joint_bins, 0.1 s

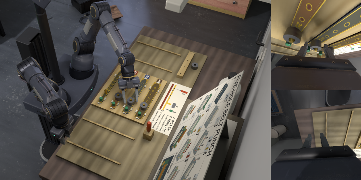R joints 4 10 -25 63 -14 98 -31, 385 -481 195, 0 0 -100, 0 100 0, 30. L joints -36 31 -9 93 5 35 -33, 509 -63 63, 33 -46 -82, 82 58 0, 56. Torso joints 583. Base. Camera 1013 -1100 1524, -27 58 -77, 91 42 1

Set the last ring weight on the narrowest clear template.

128 128 128 128 128 128 128 69 127 127 128 127 128 130 129 129 128 128 128 128
